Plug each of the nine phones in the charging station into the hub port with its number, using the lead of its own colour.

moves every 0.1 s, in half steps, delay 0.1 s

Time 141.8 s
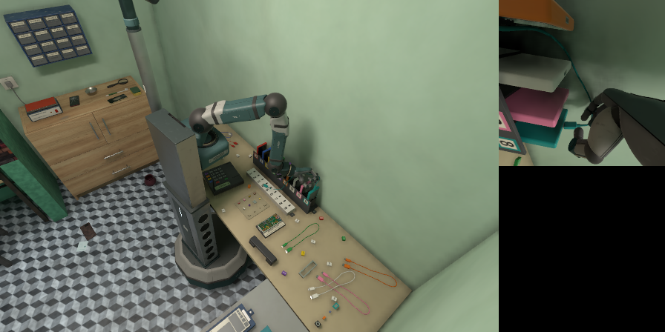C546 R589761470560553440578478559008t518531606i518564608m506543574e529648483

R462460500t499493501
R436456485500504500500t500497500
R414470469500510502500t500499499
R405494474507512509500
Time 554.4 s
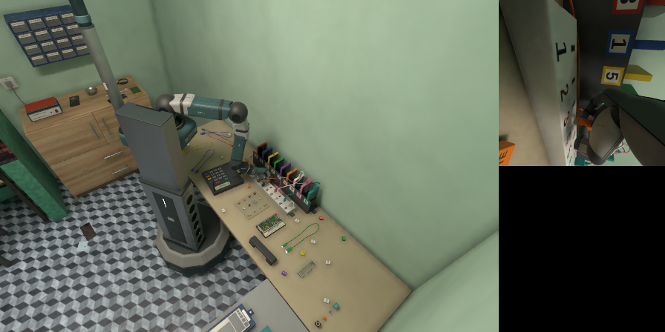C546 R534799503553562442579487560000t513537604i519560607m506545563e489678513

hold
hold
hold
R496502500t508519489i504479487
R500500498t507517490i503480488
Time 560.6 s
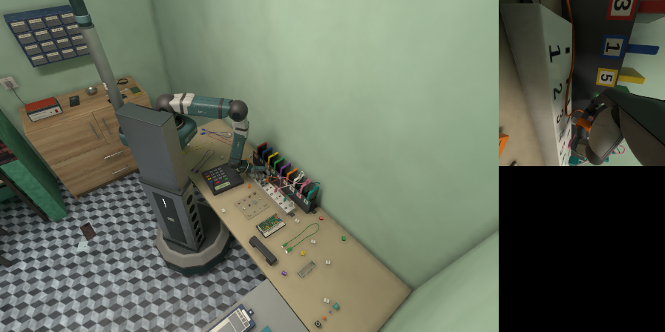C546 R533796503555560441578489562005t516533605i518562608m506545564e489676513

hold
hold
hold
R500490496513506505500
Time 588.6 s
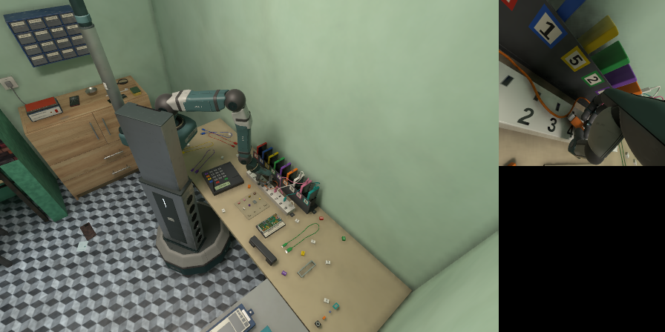C546 R528799501505596471598500520005t518530606i518564607m505536603e487660508

R509512505
Rm500501501
Rm500503502
Rm500504504
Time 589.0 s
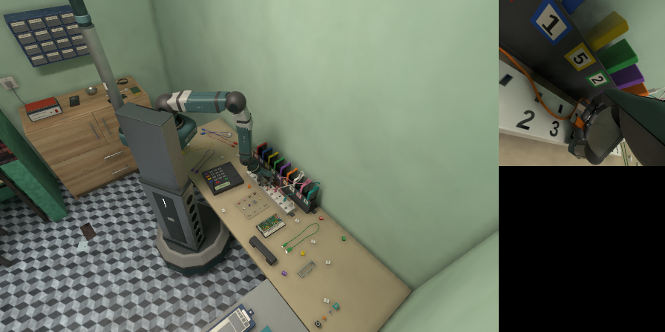C546 R530801501506596471598500521005t518530606i518564607m505535601e487662509

R500504500m500505505
Rm500506506
Rm500506506
Rm499504505
Rm499501503
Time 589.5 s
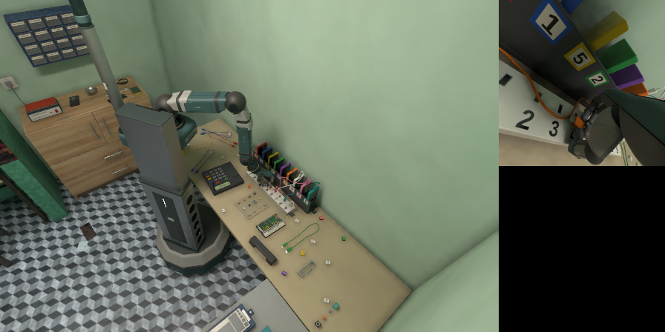C546 R530801501506596471598500520007t518530606i518564607m506539605e487662509

Rm499498501
Rm498495497
Rm498493494
Rm500496494
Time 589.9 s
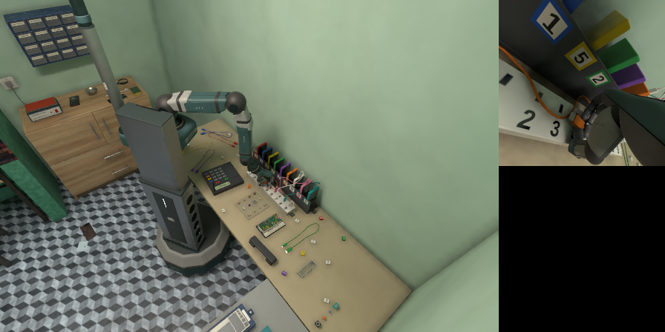C546 R530802501505596472598501520006t518530606i518564607m505537606e487663509

Rm501501498
Rm502504501
R500502500m501504503
R500504500m500502502
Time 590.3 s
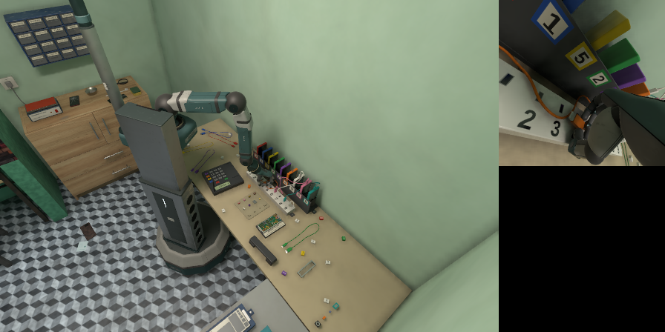C546 R530802501505596472598501520005t518530606i518564608m505535601e487663509

R500504500
hold
R500500500
hold
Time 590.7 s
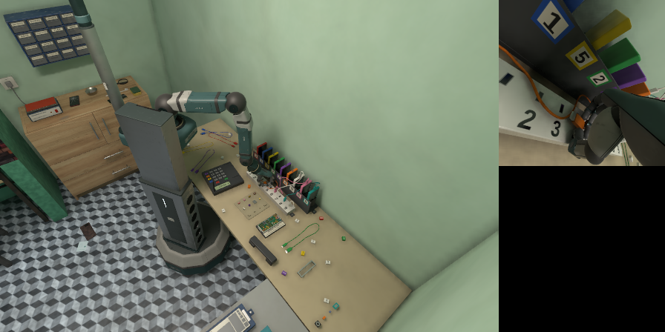C546 R530802501506596472598500520005t518530606i518564607m505536602e488663509

hold
hold
hold
hold
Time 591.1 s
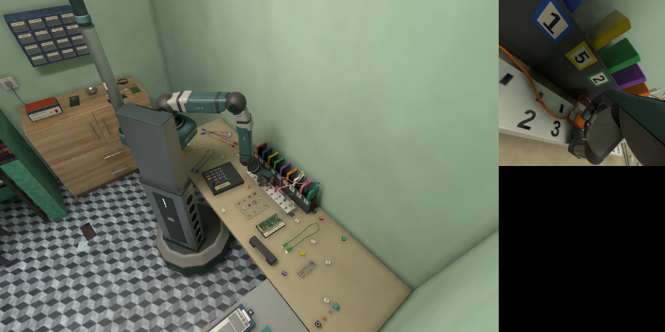C546 R530802501505596472598501520005t518530606i518564607m505536602e487663509

R500502500
R502504500500500498500
hold
hold
hold
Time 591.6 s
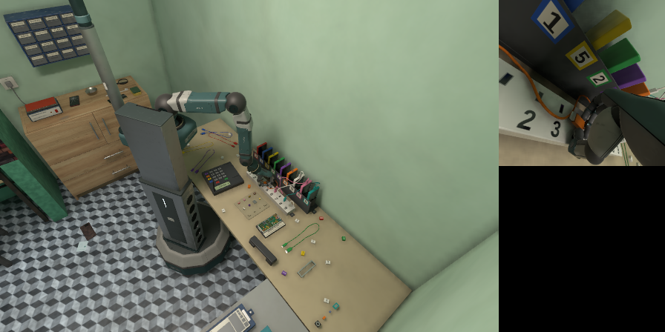C546 R530802501506596471598500520005t517530606i518564607m505536602e488663509

R500504500t500505500i500496501m501501488
R500506500m501508473
Ri500496501
Rt500501499i500498499
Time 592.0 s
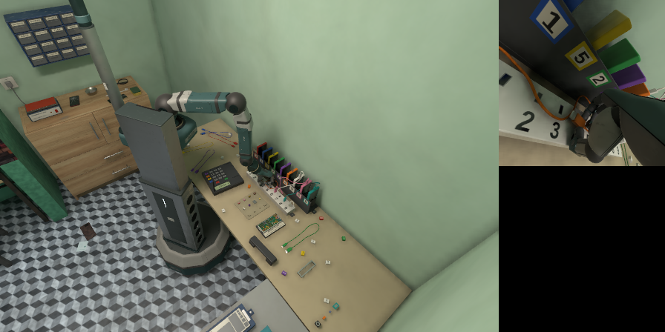C546 R531802501507596471598499520003t517533606i518562607m506539581e488663509

R496508498t501507496i501492496m500501496
Rt502513493i503487493m500500497
Rt502515492i503485492m500500497
Ri503485493m500500497
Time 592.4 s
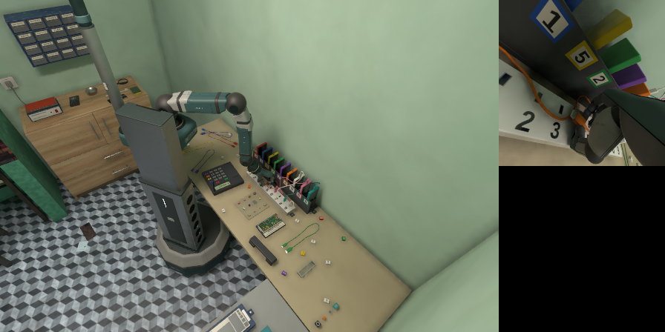C546 R531802501507596472598499520002t518535605i519560606m506543573e488664509

Rt502514493m500500497
Rm500500497
Rm500500497
hold
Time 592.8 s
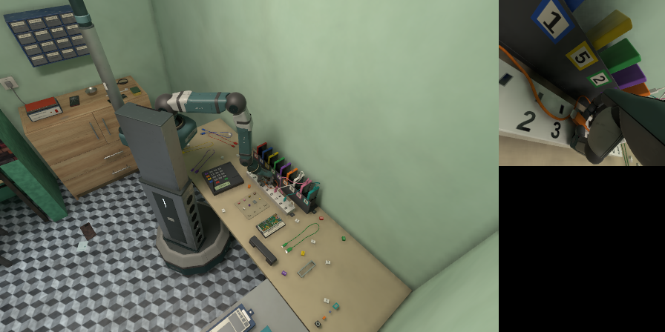C546 R530802501507596472598499520002t518535605i518560606m506543569e488664509

Rm500500497
R498506498502504502500
R498506498512516501500m500500497
R498504498522530500500
R498504496528536501500m500501498
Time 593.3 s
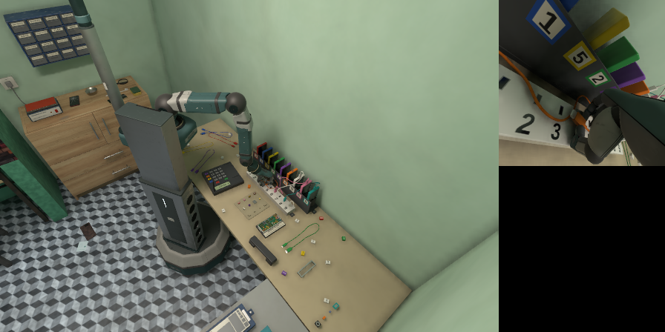C546 R530802502506597475599498515002t518535605i518560606m506543566e488664509

R498504496530540501500
R496504496530540499500
R496502498530540499500
R496502498530540497500
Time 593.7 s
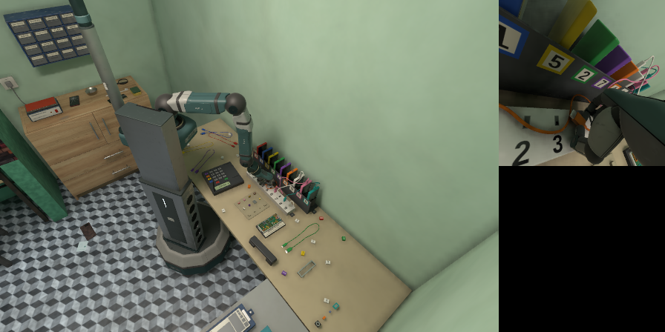C546 R530803502502600496599497487002t518535605i518560606m506544564e487663507

R498502498529540493500m500501499
R496502500529540489500t501510495i502489494
R496502500527538485500t501511494i502487493
R496504500526536483500t502513493i503486492
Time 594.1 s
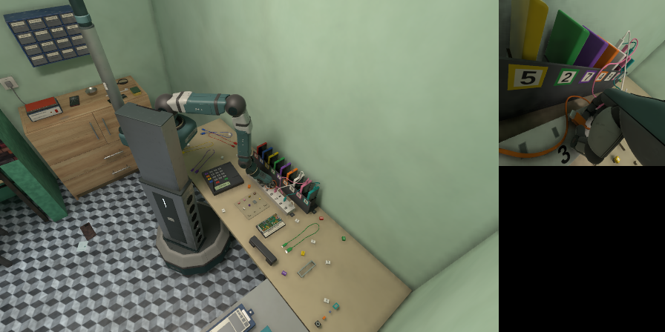C546 R530803503510598516590498457003t518535605i518560607m506545563e487664506

R498504500528536483500t502515493i503485492
R496504502528534481500
R496504502528532479500
R496506502528530475500
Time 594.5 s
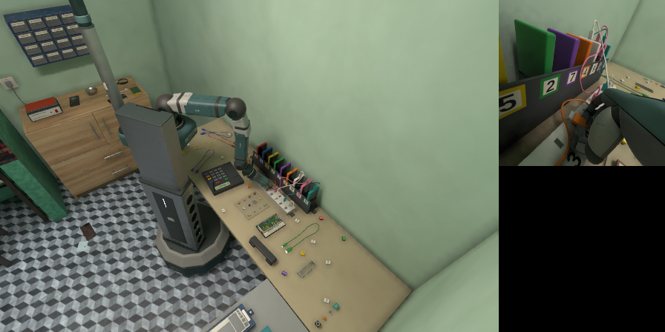C546 R530802504529591531576498435003t517535605i519560607m506545563e488668505

R496506502525528469500
R496506502525524467500t503515492i502484491
R498504502525522469500
R498500502521518474500
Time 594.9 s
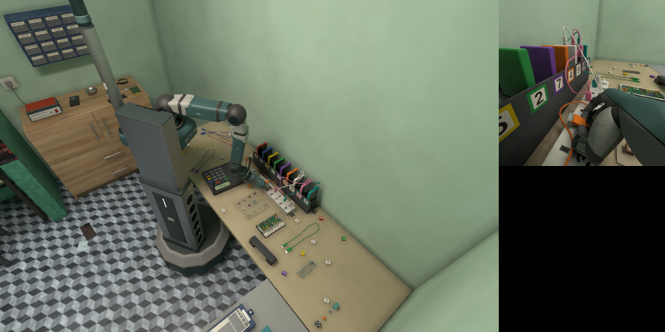C546 R530802505554575539560498420002t516536604i519560607m506545563e488677504

R498494502516512482500
R498486500507506491500
R498482500
R500486500500500498500t503512494i502486492
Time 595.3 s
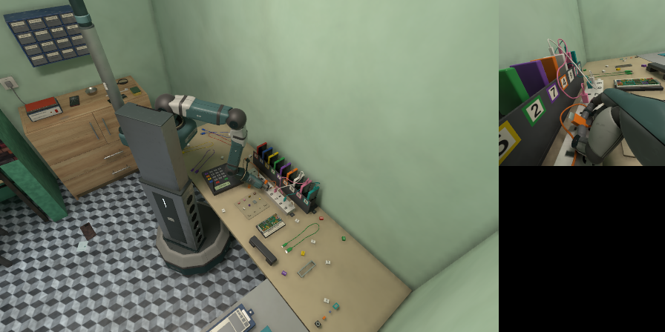C546 R531800505567562541553500415002t516536604i519560607m506545563e488682505

Rt502508497i501489495m500500499
Rt501505498i500492496
Ri500492496
hold
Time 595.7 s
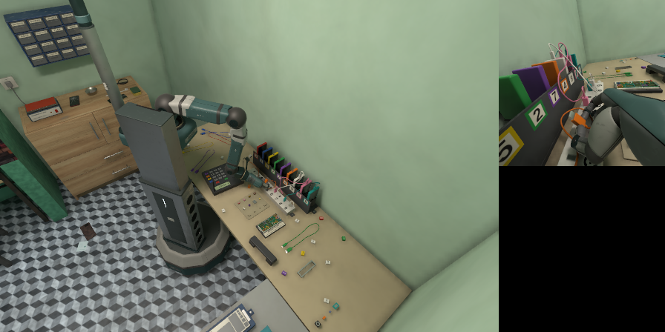C546 R531798505567562541553500415003t517535605i518560608m506545562e488680505

hold
R502498500487492507500
R502496500474482517500
R502492498464476524500
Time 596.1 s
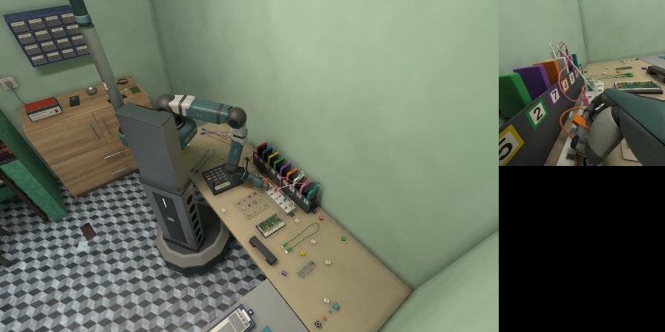C546 R531798505565565540555498416003t517535605i518560608m506545562e488679505

R502490498459470526500
R504490498457464529500
R504492500457462529500
R504492500459460526500
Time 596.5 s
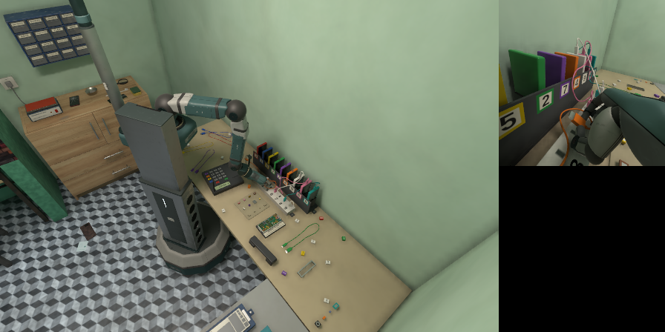C546 R530797504542586530573488433003t517535605i518560608m506545562e488669505

R504490500461460526500
R504490500463458526500
R504492500463456526500
R504492500462452524500
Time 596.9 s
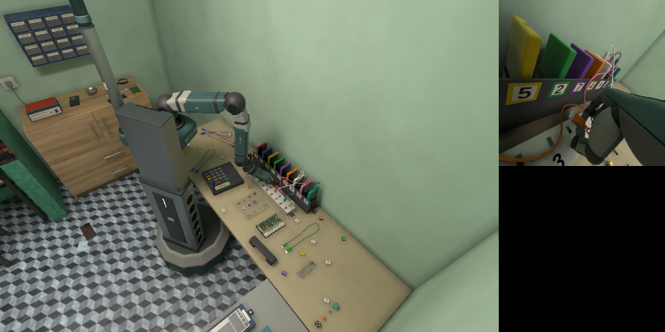C546 R530796503517598511592488462003t517535605i518560608m506545562e486660506

R506494499464452518500
R508498499462452504500
R508500499459454490500
R508502499458456480500t501509496i502490495m500500501
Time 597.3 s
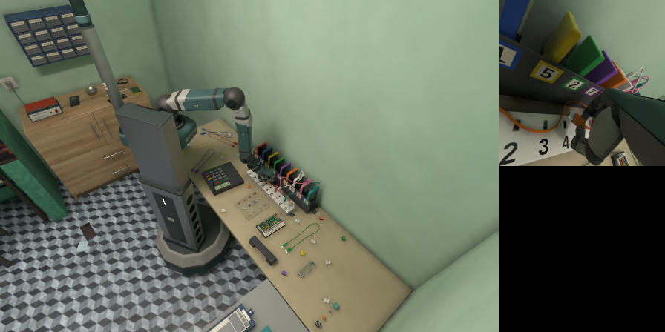C546 R531795501505599486600495500003t517535605i518560608m506545562e486657508

R510504499455460477500t501511496i502489494
R508506501455462477500t501512495i502487493
R510506501453464477500t501514494i502486492
R510504499454468479500t502515492i503484491
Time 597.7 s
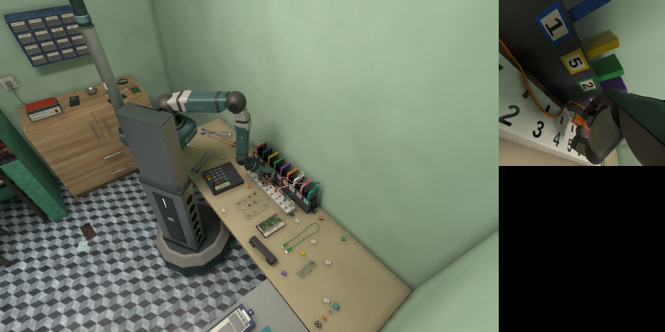C546 R534795500531584456591485538002t517535605i518560608m506545563e488666510

R508504499458474480500t502516491i503484490
R504504500466480483500t502512494i503487493
R502502500477488488500t501509497i500490495m500500499
R502502502487494495500t502505498i498493496
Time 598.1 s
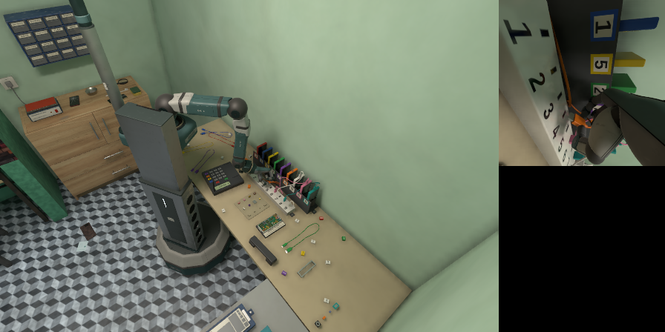C546 R536795499549566443582488556002t516536604i521560608m506545563e489673511

R502500502494498499500
R500500500498498498500t502506497
Rt501507497m500500501
hold
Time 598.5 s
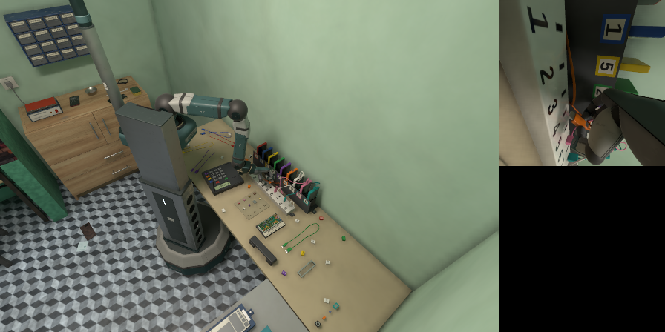C546 R537795499553560440580489560003t517535605i518560608m506545562e489675511

hold
hold
R500504500t500506498i501493497
R500508500t500505498i501494497
R500508500t501504499i501495498
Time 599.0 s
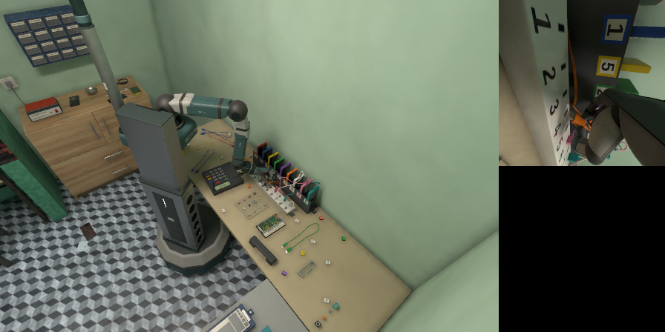C546 R537796499553560440580489560003t516534605i518560608m506545563e489675511

R500506500500500500500
R498504500t501504499i501496498
R496502500
R496502502t500504499
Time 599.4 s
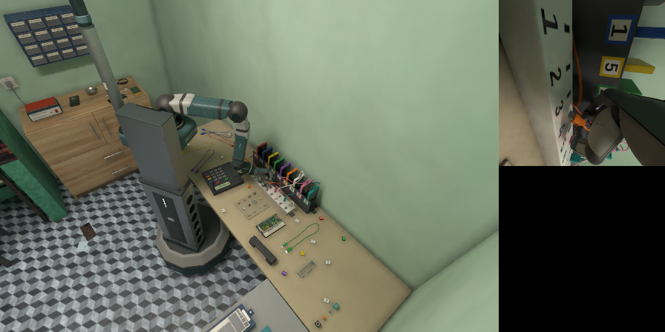C546 R536797499553560440580489560004t517534606i518560608m506545563e489677511

R494502503m500499501
R494502501
R492502501
Rt501504498
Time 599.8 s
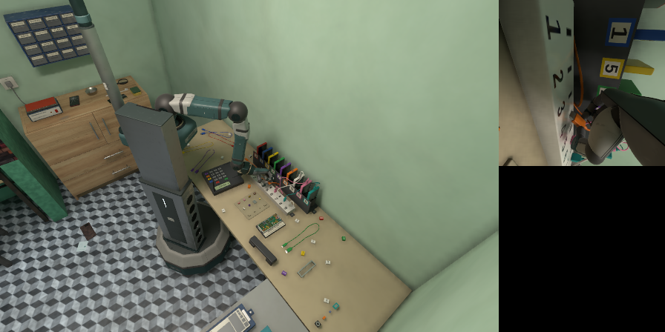C546 R536797500553560440580489560003t516534606i518561608m506544564e489677511

Ri501494497
Rt501505498m500501499
Rt501506497i501493496
Rt501507497i502492496
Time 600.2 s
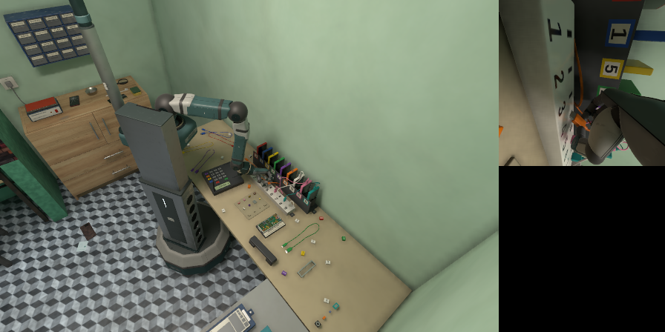C546 R535797500553560440580489559003t516534606i518561608m506545563e489677511

R496498504
R495496507500498500500
R493496509i501492496
R491498509
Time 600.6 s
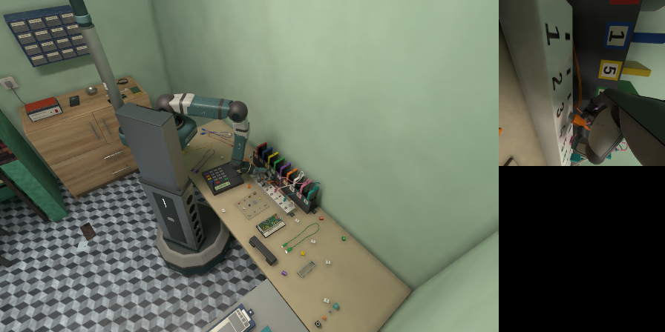C546 R535796500553560441579489560003t516535606i519561608m506545563e489676512

R491498509500498500500
R493498509
R495500509500498500500
R497500506
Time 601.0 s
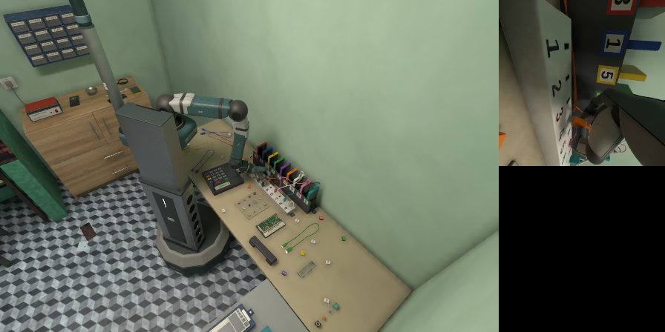C546 R533796502554560441579489561003t516535606i519560608m506545563e489676513

R496500504
hold
hold
hold
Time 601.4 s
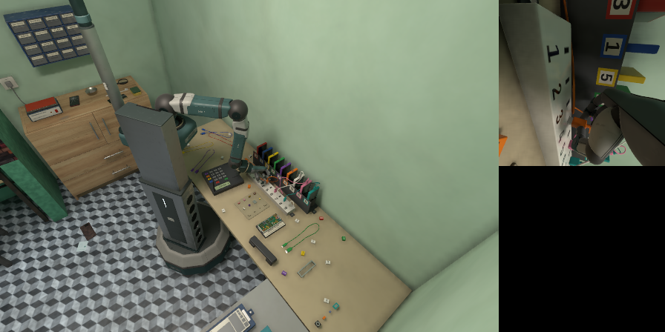C546 R533796503554560442578489561003t516535606i519560608m506545563e489676513

R500502500509504507500t502508496
R500502502518508514500i501491496
R498502502520510514500t502507496i501493496
R498502502515508510500i501492496
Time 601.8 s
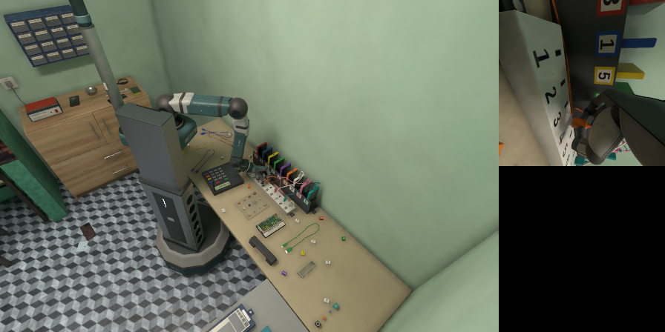C546 R533796503548568445581489557003t515535606i518561608m506545563e489673513

R498502502494496497500t503508496i502491495
R498504502474486481500
R498504502470484479500
R500504500476488484500
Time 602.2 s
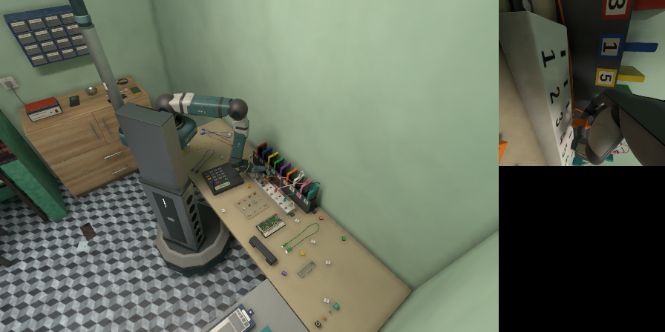C546 R532796504554561442578489561003t516534605i518560608m506545563e489675513

R500504500494498497500
R500504500511504507500
R502502500511506507500
hold
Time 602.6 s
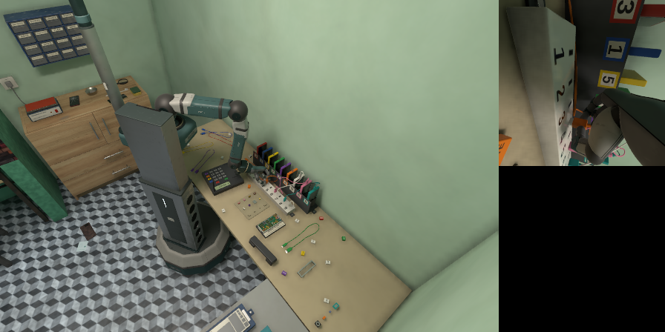C546 R533796504555560442578489562003t516534605i519560608m506545563e489677514

R500502500
hold
R500502500500500500500t502507497i501492496
R500502500502500502500t502506498i501493497
R500502500504502504500t502505498i501494497
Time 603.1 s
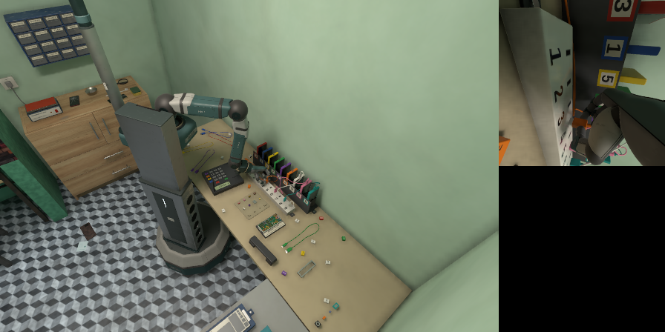C546 R533796504554561442578489562003t516534605i518560608m506545563e489676514

R498502502507502505500t502505499
R498502502507504507500t502504499i501495498
R498502502509504507500
R496502502509504507500
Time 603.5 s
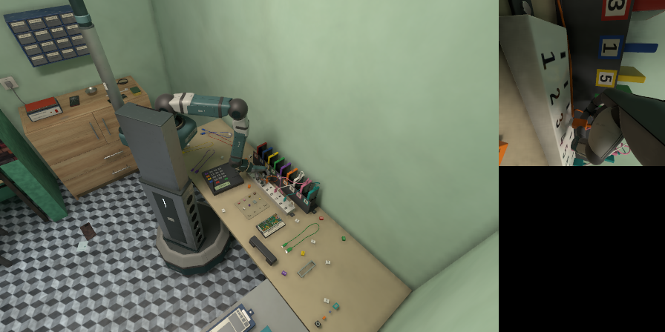C546 R532797504551565444580489559004t516534606i518560608m506545563e489674514

R498502502t502504499
hold
Rm500500501
hold
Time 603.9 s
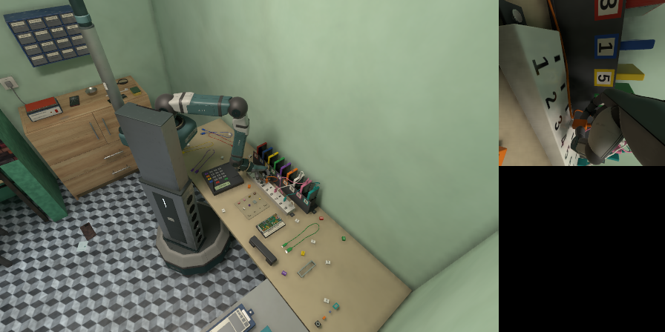C546 R532797505547569446581490557004t517534606i519560608m506545563e489672514

hold
R500504502494496497500t502506498i501493497m500499501
R502504502489494491500t502508496i501491495
R502504502487492489500
R504504500485492490500t502509496m500500499
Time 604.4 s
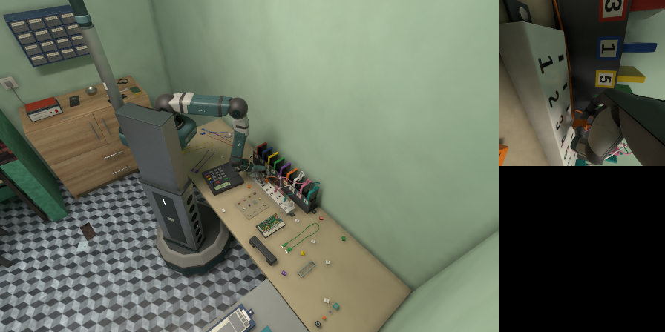C546 R532797505551566444580490560003t517534606i518560608m506545564e489674514

R504504498487494489500
R502504496
R502504496502502500500
R500502496509504507500
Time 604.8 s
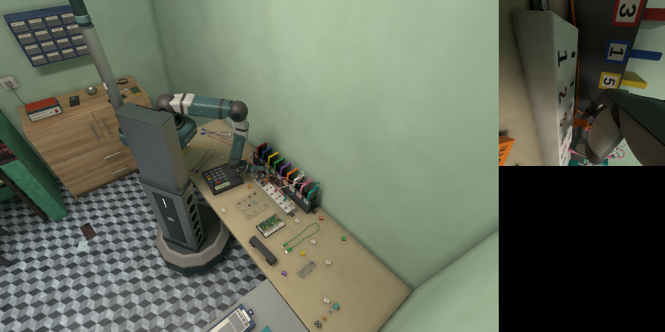C546 R532797504556558441577490563003t517534606i518560608m506545563e489678514

R498502498509506509500
R498504498507504505500
R500504500500500502500
R502504502496498498500
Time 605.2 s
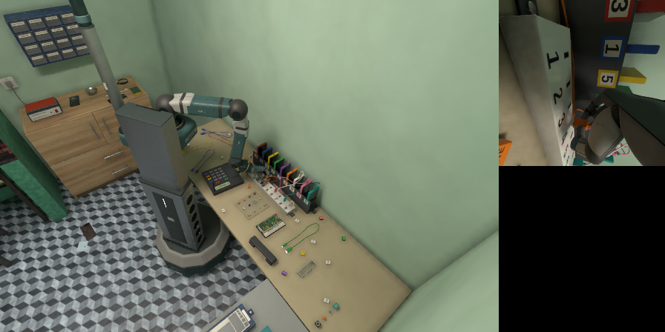C546 R532797504552564443579490560003t517534605i518561608m506545562e489675514

R502502502496498496500
hold
hold
hold
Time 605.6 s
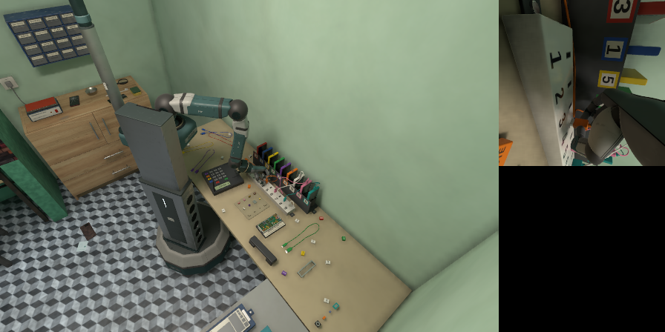C546 R532797504553562442578490561003t517534605i518560608m506545562e489676514

Rt502510496i502489495
Rt503514493i503485492
R502500500t503515492i503485491
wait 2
R502502498
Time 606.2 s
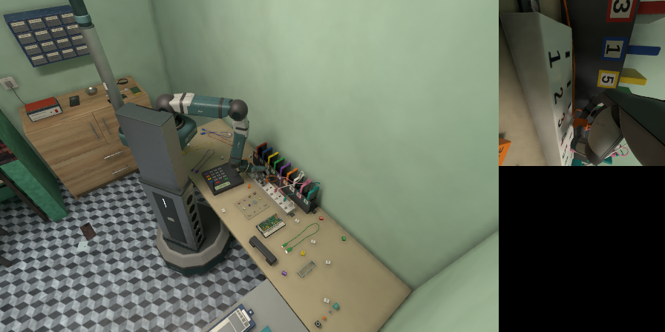C546 R532797504553562442578490561003t517534605i521560608m506545563e489676514

R502504498
hold
hold
hold
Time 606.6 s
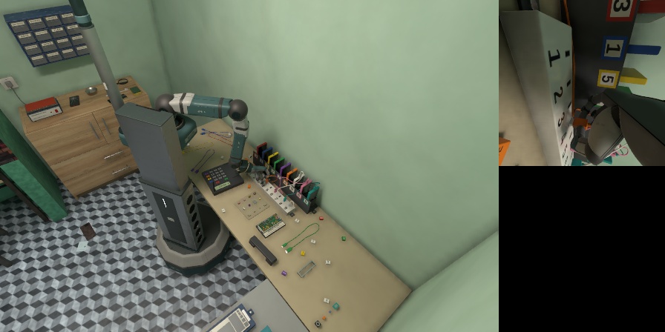C546 R532797504553562442578490561003t517535605i522560608m506545563e489676514

R500506500
R500508500
hold
hold
hold
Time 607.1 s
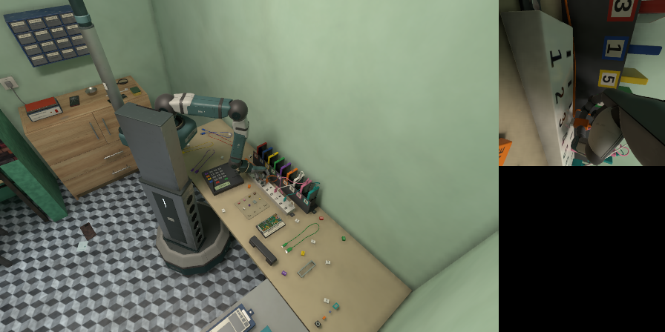C546 R532797504553562442578490561003t516535605i522560608m506545563e489676514

R500502498t503514493i499485491
R500498500t503513494i499486492
R500496500t502512494i497487492
R500494500i496488493
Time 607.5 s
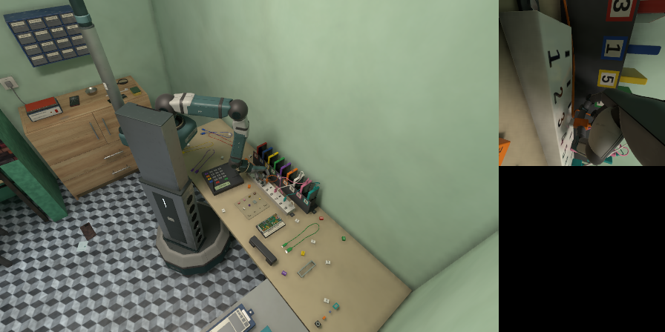C546 R532797504553562442578490561003t516535606i521560608m506545563e489676514

Rt503510495i502488493m500501500
Rt502507497i502492496
R500498500t501505498i501494497
hold
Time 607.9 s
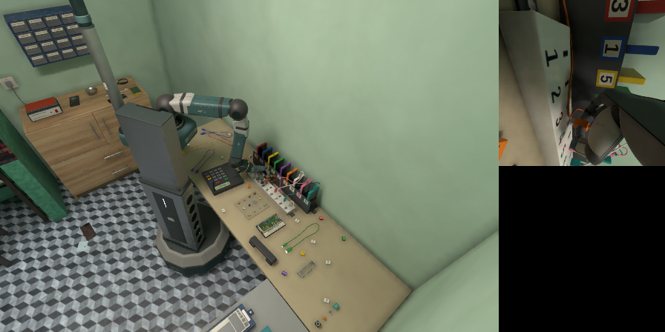C546 R532796504553562442578490561004t517534606i518560608m506545563e489675514

hold
hold
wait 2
R500500500495496507500
R498500500489494511500
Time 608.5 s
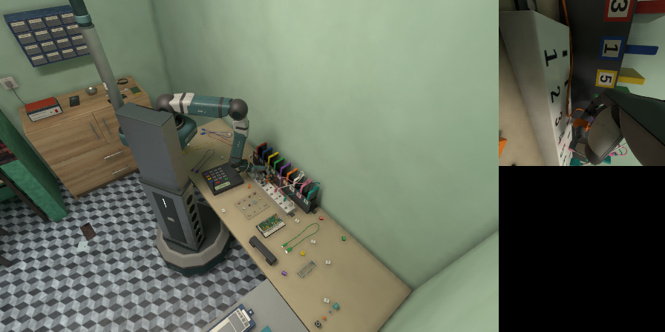C546 R532796504553562442578490561004t517534606i518560608m506545563e489675514

R498500502487492511500
R500500502489492509500
R500500502495496507500
R498500500498498504500
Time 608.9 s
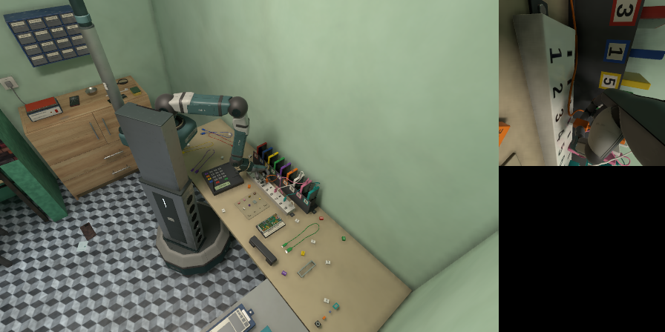C546 R532796504552561440575501566004t517534606i518560608m506545563e489672514

hold
R500500500
hold
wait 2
R500500500493496495500
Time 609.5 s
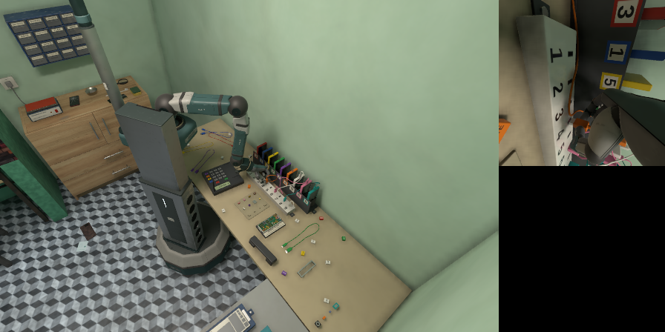C546 R532796504551561440575503566004t517534606i518560608m506545563e489671514

R500502500489494489500
R500504500491494491500
R500502500493496495500
R500502500
